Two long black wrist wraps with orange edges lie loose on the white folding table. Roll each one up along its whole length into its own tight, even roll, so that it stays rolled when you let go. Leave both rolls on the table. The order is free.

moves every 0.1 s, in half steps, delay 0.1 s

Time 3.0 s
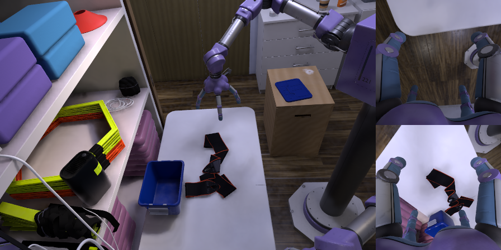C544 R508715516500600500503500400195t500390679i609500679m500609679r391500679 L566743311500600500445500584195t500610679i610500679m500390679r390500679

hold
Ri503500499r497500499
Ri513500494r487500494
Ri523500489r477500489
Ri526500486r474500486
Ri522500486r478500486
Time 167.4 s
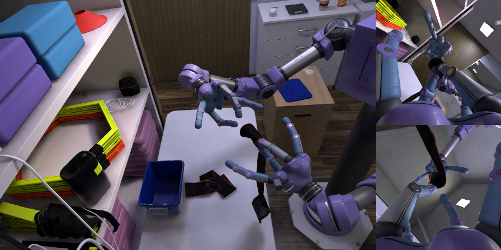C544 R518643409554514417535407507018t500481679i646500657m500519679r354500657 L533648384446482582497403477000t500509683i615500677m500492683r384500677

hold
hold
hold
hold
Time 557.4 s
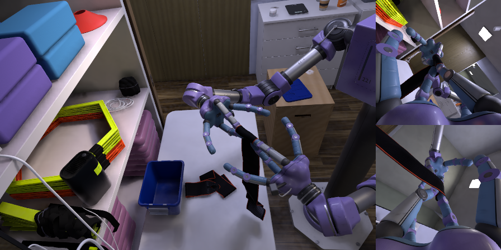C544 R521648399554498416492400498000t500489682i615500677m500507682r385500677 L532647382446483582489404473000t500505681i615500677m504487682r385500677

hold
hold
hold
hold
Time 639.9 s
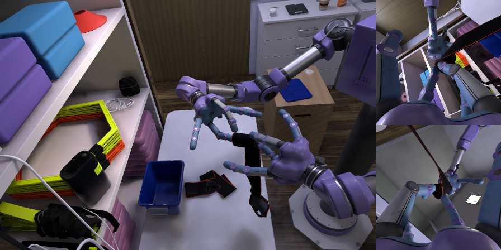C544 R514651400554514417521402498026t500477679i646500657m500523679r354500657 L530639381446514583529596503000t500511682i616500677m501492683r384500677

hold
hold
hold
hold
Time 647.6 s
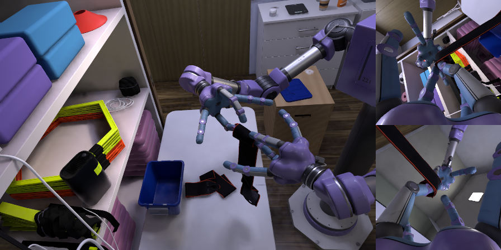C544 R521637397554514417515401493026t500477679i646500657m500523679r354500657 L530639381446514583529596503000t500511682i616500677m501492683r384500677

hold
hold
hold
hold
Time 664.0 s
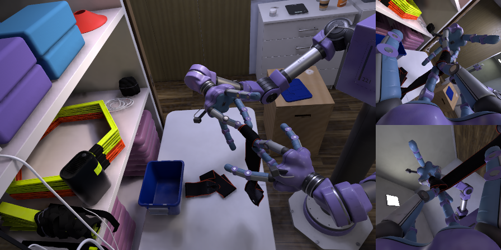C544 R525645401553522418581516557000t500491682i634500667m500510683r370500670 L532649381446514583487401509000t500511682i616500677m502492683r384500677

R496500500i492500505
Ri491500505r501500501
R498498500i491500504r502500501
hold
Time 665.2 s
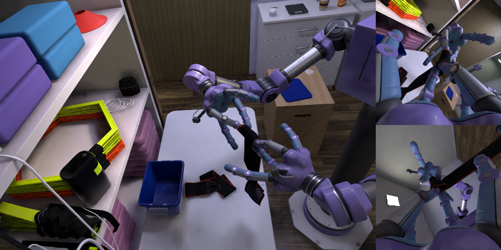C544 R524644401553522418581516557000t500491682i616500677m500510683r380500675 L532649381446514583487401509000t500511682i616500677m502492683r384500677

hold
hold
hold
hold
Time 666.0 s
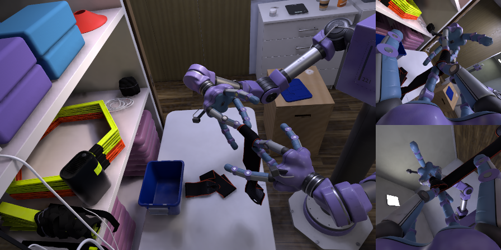C544 R524644401553522418581516557000t500491682i616500677m500510683r384500677 L532649381446514583487401509000t500511682i616500677m502492683r384500677

hold
hold
hold
hold
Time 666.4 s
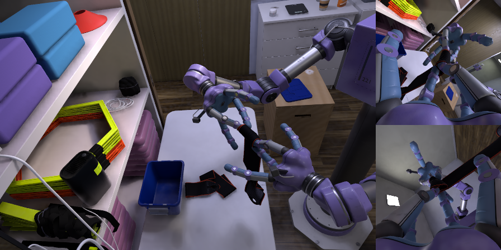C544 R524644401553522418581516557000t500491682i616500677m500510683r384500677 L532649381446514583487401509000t500511682i616500677m502492683r384500677

hold
hold
hold
hold
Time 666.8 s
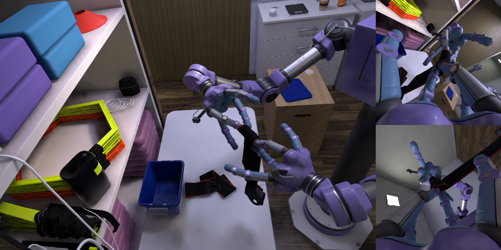C544 R524644401553522418581516557000t500491682i616500677m500510683r384500677 L532649381446514583487401509000t500511682i616500677m502492683r384500677

hold
hold
hold
hold
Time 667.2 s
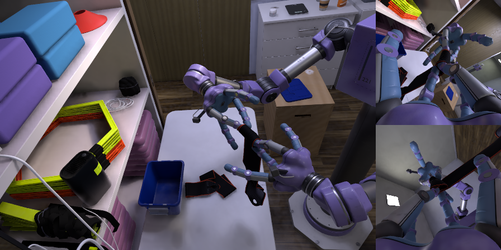C544 R524644401553522418581516557000t500491682i616500677m500510683r384500677 L532649381446514583487401509000t500511682i616500677m502492683r384500677

hold
hold
hold
hold
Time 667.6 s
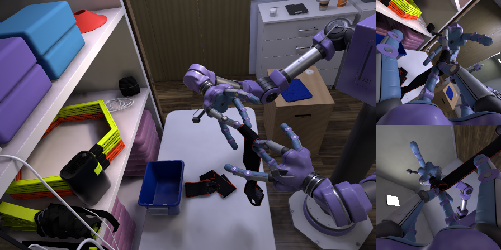C544 R524644401553522418581516557000t500491682i616500677m500510683r384500677 L532649381446514583487401509000t500511682i616500677m502492683r384500677

hold
hold
hold
hold
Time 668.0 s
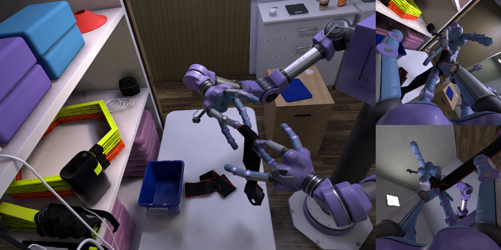C544 R524644401553522418581516557000t500491682i616500677m500510683r384500677 L532649381446514583487401509000t500511682i616500677m502492683r384500677

hold
hold
hold
hold
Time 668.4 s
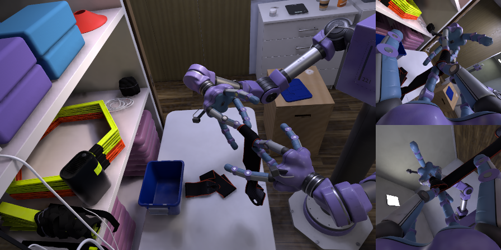C544 R524644401553522418581516557000t500491682i616500677m500510683r384500677 L532649381446514583487401509000t500511682i616500677m502492683r384500677

hold
hold
L498500502t500486492
Lt500492494i508500496m498511494r492500496
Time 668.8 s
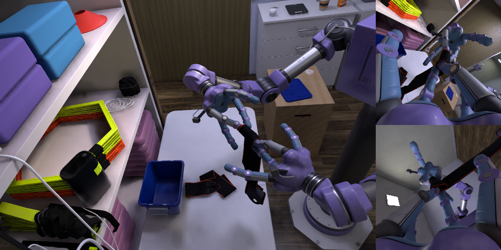C544 R524644401553522418581516557000t500491682i616500677m500510683r384500677 L532649381446514583487401509000t500511682i616500677m502492683r384500677

Lt500503496i517500491m498494500r483500491
L500500498498500502500t500508497i523500487m498490496r472500482
L498500496489502517500t500511498i520500487m498483496r478500484
L493500492475506538500t500510499i514500489m499477499r486500489
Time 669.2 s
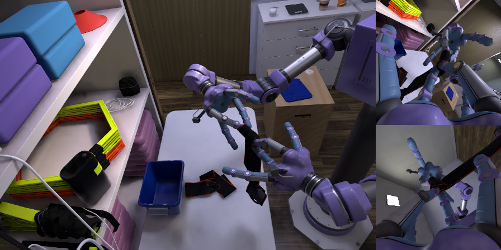C544 R524644401553522418581516557000t500491682i616500677m500510683r384500677 L532649382446514583488401509003t500514679i631500669m501491681r368500669

L491498491462510557500t500504500i508500493m500490500
L487494489453512570500m500498500r495500496
L485490489446514576500t500499500i505500496r498500498
L485486491436518577500t500499500
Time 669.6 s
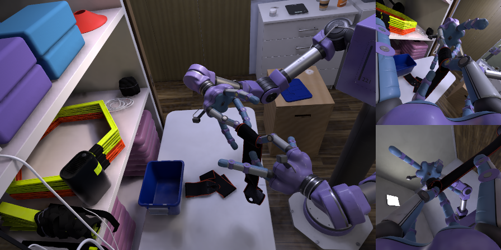C544 R524644401553522418581516557000t500491682i616500677m500510683r384500677 L530649380446514583526409533028t500523679i642500661m500476679r355500658

L487480493432518578500r498500498
L488480497436520579500i501500499
L490480499440520579500
L494480500442522581500
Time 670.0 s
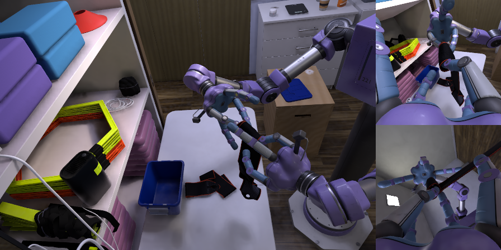C544 R524644401553522418581516557000t500491682i616500677m500510683r384500677 L527645378447521582573462557025t500522679i646500657m500478678r356500659

L498480504444522583500
L502482506448522582500
L505484508452520582500
L509486507456518582500
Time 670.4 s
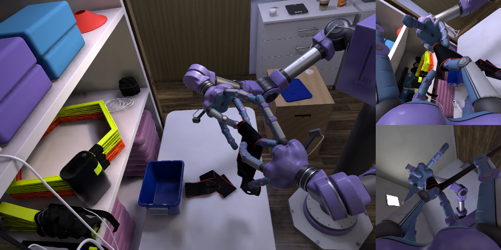C544 R524644401553522418581516557000t500491682i616500677m500510683r384500677 L526641379447522582583533545025t500522679i646500657m500478678r356500659

L511490507460516583500
L513490507456516584500
L515492511451516586500
L517492513445516587500
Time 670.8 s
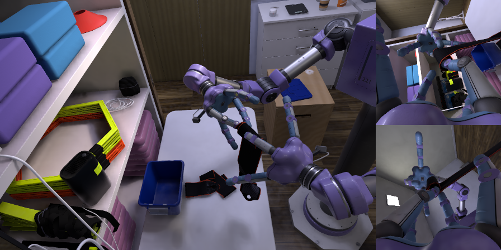C544 R524644401553522418581516557000t500491682i616500677m500510683r384500677 L528639380445515582549586517025t500522679i646500657m500478678r356500659

L517500513444516585500
L517502511444516583500
L517506511444514583500
L515508509442514583500
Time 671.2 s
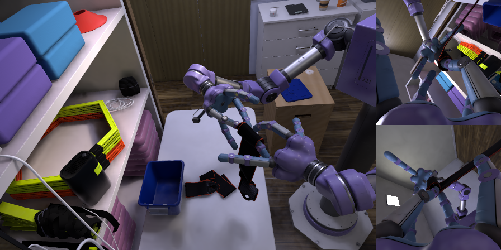C544 R524644401553522418581516557000t500491682i616500677m500510683r384500677 L532638383446514583487596476025t500522679i646500657m500478678r356500659

L513512509434518581500
L511512509428520580500
R500500500 L509514509432522580500
L506518506442522579500
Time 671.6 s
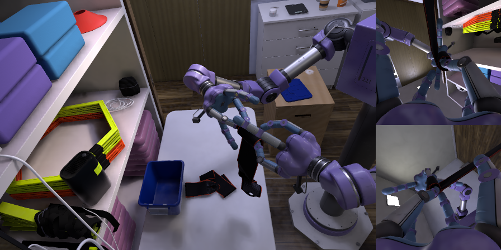C544 R524644401553522418581516557000t500491682i616500677m500510683r384500677 L535640385446520582434551444025t500522679i646500657m500478678r356500659

L502518502453520570500
L500514502462516555500t500499500r498500498
L498510500477510536500t500495500m500504500
hold
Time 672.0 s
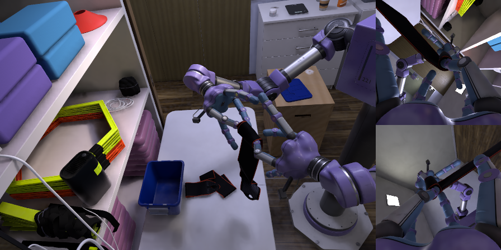C544 R524644401553522418581516557000t500491682i616500677m500510683r384500677 L536644386447523582415491448024t500522679i646500657m500478678r356500659

L500502498498500502500t500495500m500504500r498500498
Lt500495500m500504500
Lt500495500m500504500
Lt500495500m500505500
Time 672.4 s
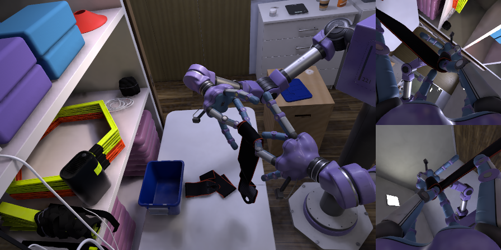C544 R524644401553522418581516557000t500491682i616500677m500510683r384500677 L536644386447523582415483450014t500516679i646500657m500482679r357500660

Lt500495500m500505500
Lt500495500m500505500
Lt500495500m500505500
Lt500494500m500506500
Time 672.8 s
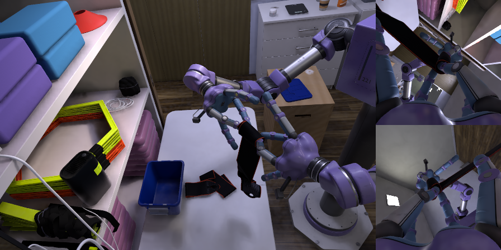C544 R524644401553522418581516557000t500491682i616500677m500510683r384500677 L536644386447523582415483449003t500510679i646500657m500487679r357500660

Lt500493500m500507499
Lt500493499m500509500
Lt500492496i498500501m500510495r498500498
Lt500487494i495500505m500516491r501500501
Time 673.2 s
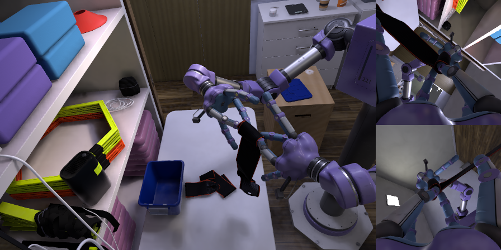C544 R524644401553522418581516557000t500491682i616500677m500510683r384500677 L536644386447523582415483449002t500508682i646500657m500487683r357500660

Lt500485493i492500506m500518488r506500505
Li492500506r508500506
Li492500506m500520489r509500507
L498500498i492500506r507500505
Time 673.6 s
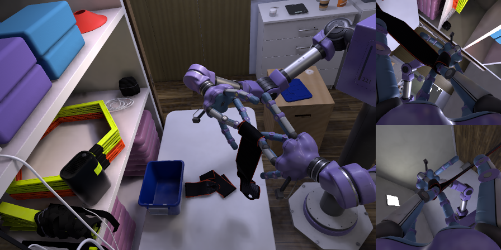C544 R524644401553522418581516557000t500491682i616500677m500510683r384500677 L536644386447523582415483449000t500505682i638500664m500485683r362500665

L498502496i492500505r507500505
L500502496i492500505r504500503
L500502496i492500505r504500502
Li492500505r501500500
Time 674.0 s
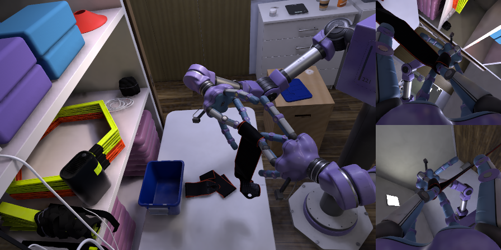C544 R524644401553522418581516557000t500491682i616500677m500510683r384500677 L535645385447523582415483450000t500505682i629500670m500485683r370500671

L498500496i491500505
Li493500504
Li495500502
L500500498i496500501
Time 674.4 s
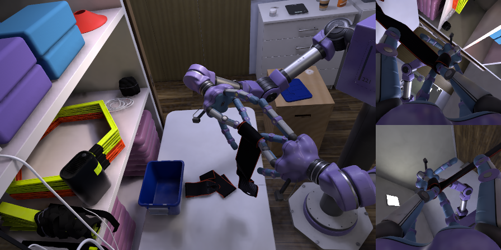C544 R524644401553522418581516557000t500491682i616500677m500510683r384500677 L535645384447523582415483450000t500505682i620500676m500485683r377500675

hold
hold
hold
hold
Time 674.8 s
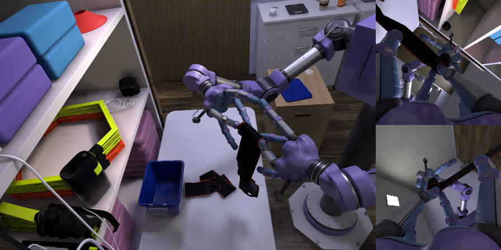C544 R524644401553522418581516557000t500491682i616500677m500510683r384500677 L535645384447523582415483450000t500505682i615500677m500485683r377500675

hold
hold
hold
hold
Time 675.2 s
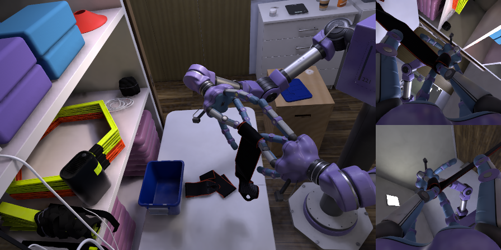C544 R524644401553522418581516557000t500491682i616500677m500510683r384500677 L535645384447523582415483449000t500505682i615500677m500485683r377500675

hold
hold
hold
hold
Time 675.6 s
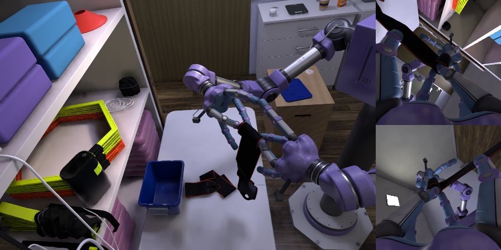C544 R524644401553522418581516557000t500491682i616500677m500510683r384500677 L535645384447523582415483449000t500505682i615500677m500485683r377500675

hold
hold
hold
hold
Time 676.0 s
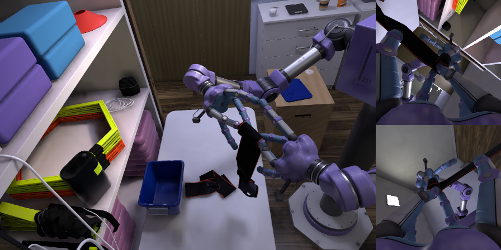C544 R524644401553522418581516557000t500491682i616500677m500510683r384500677 L535645384447523582415483449000t500505682i615500677m500485683r377500675

hold
hold
hold
hold
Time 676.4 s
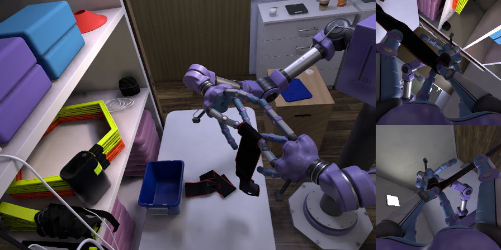C544 R524644401553522418581516557000t500491682i616500677m500510683r384500677 L535645384447523582415483449000t500505682i615500677m500485683r377500675

hold
hold
hold
hold
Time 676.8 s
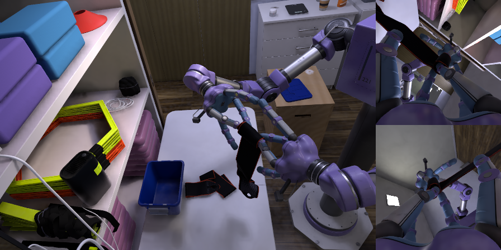C544 R524644401553522418581516557000t500491682i616500677m500510683r384500677 L535645384447523582415483449000t500505682i615500677m500485683r377500675

hold
hold
hold
hold
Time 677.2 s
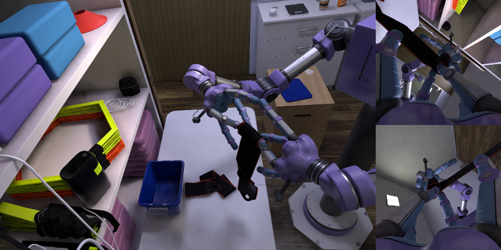C544 R524644401553522418581516557000t500491682i616500677m500510683r384500677 L535645384447523582415483449000t500505682i615500677m500485683r377500675

hold
hold
hold
hold
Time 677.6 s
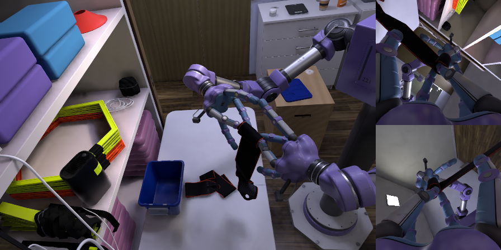C544 R524644401553522418581516557000t500491682i616500677m500510683r384500677 L535645384447523582415483449000t500505682i615500677m500485683r377500675

hold
hold
hold
hold
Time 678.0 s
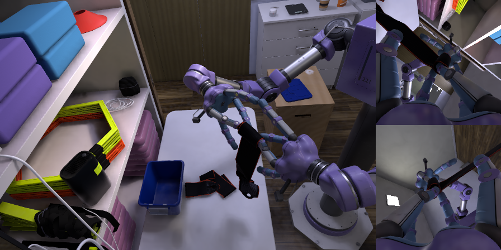C544 R524644401553522418581516557000t500491682i616500677m500510683r384500677 L535645384447523582415483449000t500505682i615500677m500485683r377500675

hold
hold
hold
hold
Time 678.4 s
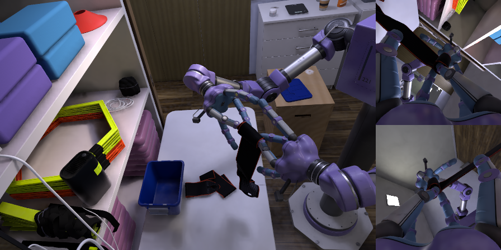C544 R524644401553522418581516557000t500491682i616500677m500510683r384500677 L535645384447523582415483449000t500505682i615500677m500485683r377500675

hold
hold
hold
hold
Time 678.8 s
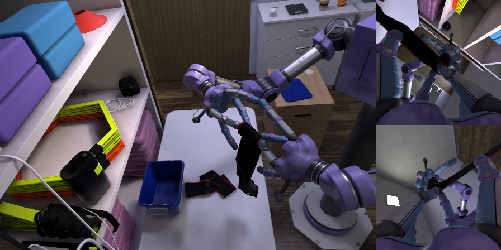C544 R524644401553522418581516557000t500491682i616500677m500510683r384500677 L535645384447523582415483449000t500505682i615500677m500485683r377500675

hold
hold
hold
hold
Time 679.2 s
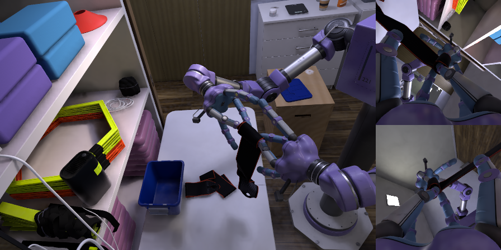C544 R524644401553522418581516557000t500491682i616500677m500510683r384500677 L535645384447523582415483449000t500505682i615500677m500485683r377500675

hold
hold
hold
hold
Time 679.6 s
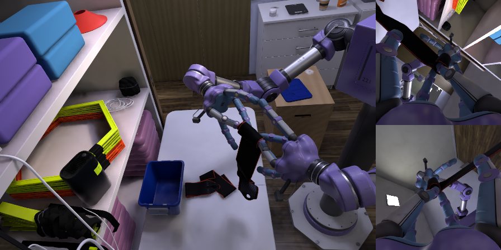C544 R524644401553522418581516557000t500491682i616500677m500510683r384500677 L535645384447523582415483449000t500505682i615500677m500485683r377500675

hold
hold
hold
hold
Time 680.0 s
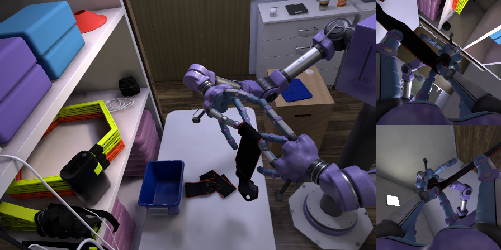C544 R524644401553522418581516557000t500491682i616500677m500510683r384500677 L535645384447523582415483449000t500505682i615500677m500485683r377500675

hold
hold
hold
hold
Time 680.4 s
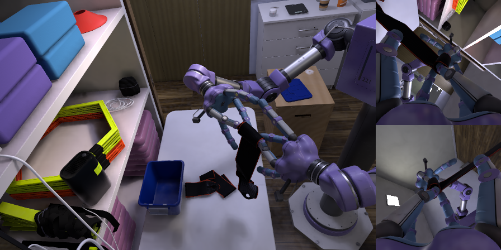C544 R524644401553522418581516557000t500491682i616500677m500510683r384500677 L535645384447523582415483449000t500505682i615500677m500485683r377500675

hold
hold
hold
hold
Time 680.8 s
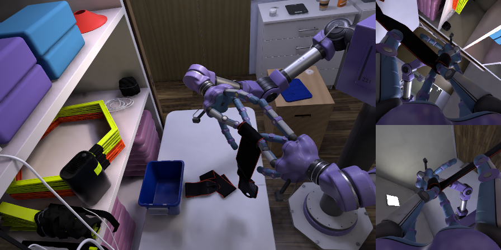C544 R524644401553522418581516557000t500491682i616500677m500510683r384500677 L535645384447523582415483449000t500505682i615500677m500485683r377500675

hold
hold
hold
hold
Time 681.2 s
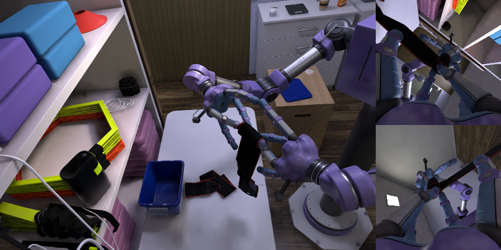C544 R524644401553522418581516557000t500491682i616500677m500510683r384500677 L535645384447523582415483449000t500505682i615500677m500485683r377500675

hold
hold
hold
hold
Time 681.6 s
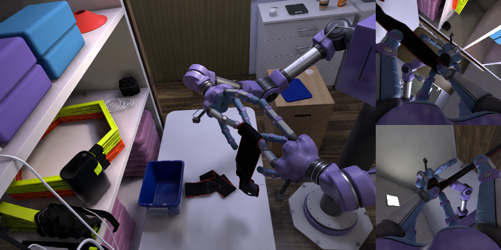C544 R524644401553522418581516557000t500491682i616500677m500510683r384500677 L535645384447523582415483449000t500505682i615500677m500485683r377500675

hold
hold
hold
hold
